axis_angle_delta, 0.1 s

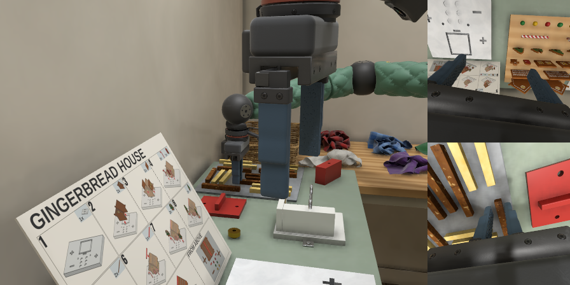R 862 -68 51, 0 0 -100, -13 99 0, 22. L 519 631 347, 0 0 -100, 0 100 0, 110. Base. Camera 436 968 453, 42 -87 -25, -90 -43 -2

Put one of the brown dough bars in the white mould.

right position: 0.0 0.0 -0.7
left position: 0.0 0.0 0.0
base: 0.0 0.0 0.0
